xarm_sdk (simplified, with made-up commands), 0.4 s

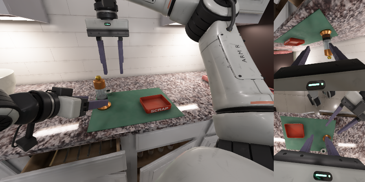R 466 -274 232, 0 0 -100, 61 79 0, 50. L 486 -183 122, 40 -77 -50, 88 47 -1, 85. Base. Head -46 29. Camera 135 -65 350, 61 -63 -49, -72 -70 0
right.set_servo_cartesian([465.7, -274.1, 232.2, 179.9, -0.3, 142.5])
right.set_gripper_position(332)
left.set_servo_cartesian([485.6, -183.3, 121.6, -179.3, 60.0, 118.7])
left.set_gripper_position(561)
base.move(0.0, 0.0, 0.0)
head.move(-45.9, 29.0)

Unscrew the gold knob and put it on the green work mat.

right.set_servo_cartesian([463.7, -275.0, 232.8, 179.8, -0.2, 142.5])
left.set_servo_cartesian([484.2, -185.1, 122.2, -179.5, 60.0, 118.5])
base.move(45.5, 2.0, 3.4)
